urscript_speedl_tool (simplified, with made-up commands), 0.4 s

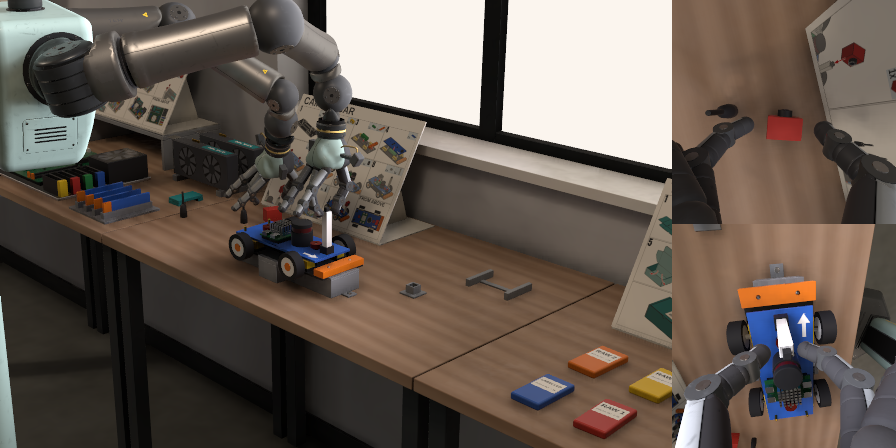R -17 675 2040, -5 100 -7, -73 -8 -68, 25, tips 0 -22 144, 23 102 130, 0 21 147, -23 101 131. L -159 782 2450, -15 90 40, 90 -5 43, 57, tips 0 38 145, 23 -102 129, 0 -36 146, -23 -101 131. Base. Camera 1623, 0 33 94, 100 0 0

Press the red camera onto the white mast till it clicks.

right: speedl(in_tool([0.045, 0.028, -0.022, 0.03, 0.00, 0.02]), a=5)
right: rq_move(204)
right: set_thumb([0.000, 0.000, 0.000])
right: set_index([0.000, 0.000, 0.000])
right: set_middle([0.000, 0.000, 0.000])
right: set_ring([0.000, 0.000, 0.000])
left: speedl(in_tool([0.016, 0.000, -0.032, -0.09, 0.00, -0.04]), a=5)
left: rq_move(138)
left: set_thumb([0.000, 0.000, 0.000])
left: set_index([0.000, 0.000, 0.000])
left: set_middle([0.000, 0.000, 0.000])
left: set_ring([0.000, 0.000, 0.000])
set_base([0.000, 0.000, 0.000])
